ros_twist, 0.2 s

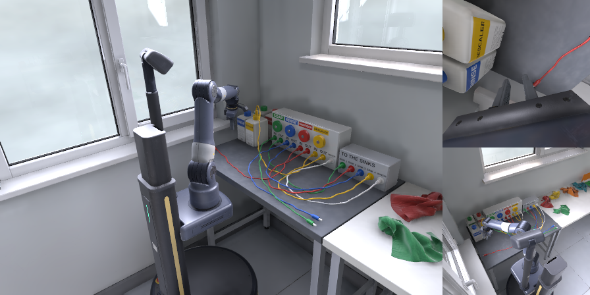R 451 263 147, 12 19 -98, -76 -61 -21, 28. Base. Camera -585 -1111 812, 51 75 -42, 81 -59 -6

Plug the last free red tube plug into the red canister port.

twist: {linear: {x: -0.103, y: 0.018, z: -0.081}, angular: {x: 0.69, y: 0.45, z: -0.57}}
gripper: {position: 0.028}
cmd_vel: {linear: {x: 0.000, y: 0.000}, angular: {z: 0.00}}
